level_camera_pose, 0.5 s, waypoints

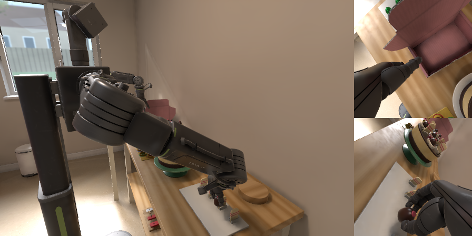R 129 398 466, 20 98 5, -20 0 98, 20, tips 12 21 105, 21 54 106, 5 54 105, -8 34 50, -18 33 45. L -229 275 1213, 36 71 -61, 35 -71 -62, 11, tips 58 -74 73, 25 -94 100, 5 -101 106, -16 -95 100, -35 -81 87. Base. Camera 486, 0 27 96, 100 0 0
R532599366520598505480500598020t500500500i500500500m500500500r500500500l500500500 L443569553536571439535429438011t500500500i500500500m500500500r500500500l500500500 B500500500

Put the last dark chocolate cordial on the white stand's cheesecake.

R528575383520598505480500598005t501510498i499493498m500497499r499501499l500501499 L443569553536571439534429438011i500501501r500501501
